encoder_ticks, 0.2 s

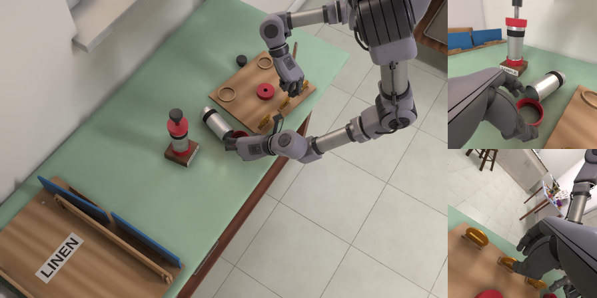R joints -26 -6 101 -153 98 39, 154 -47 93, 10 15 -98, -70 71 3, 20, tips 15 29 125, 22 64 125, 5 64 125, -11 40 66, -27 38 60. L joints -25 0 75 -90 20 128, 313 115 41, 17 -62 -77, -97 -26 0, 70, tips 15 -4 125, 24 -90 126, 5 -90 125, -11 -40 66, -27 -38 60. Torso joints 659. Base. Camera 376 958 1419, 0 -51 -86, -100 1 -1
1754,1982,3197,312,3168,2492,20,15,29,125,22,64,125,5,64,125,-11,40,66,-27,38,60,1761,2044,2897,1023,2272,3504,70,15,-4,125,24,-90,126,5,-90,125,-11,-40,66,-27,-38,60,659,0,0,2048

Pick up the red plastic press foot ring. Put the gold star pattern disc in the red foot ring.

1768,1959,3151,270,3131,2477,15,15,33,125,22,61,125,5,61,125,-11,40,66,-27,38,60,1785,2023,2847,1072,2270,3427,67,15,-7,125,24,-87,126,5,-86,125,-11,-40,66,-27,-38,60,659,0,0,2048
